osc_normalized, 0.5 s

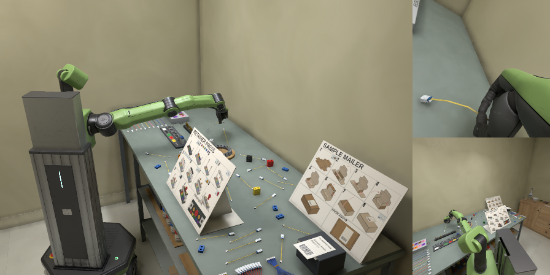R 451 -751 73, 9 -7 -99, 98 -18 10, 0, tips 17 39 106, 19 51 108, 6 44 71, -10 40 63. Base. Camera -1656 -829 913, 91 7 -41, 8 -100 -1

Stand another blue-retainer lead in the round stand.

[-0.003, 0.001, 0.149, 0.000, -0.025, 0.014, 0.99, 0.000, 0.000, 0.000, 0.000, 0.000, 0.000, 0.000, 0.000, 0.000, 0.000, 0.000, 0.000, 0.000, 0.000, 0.000]
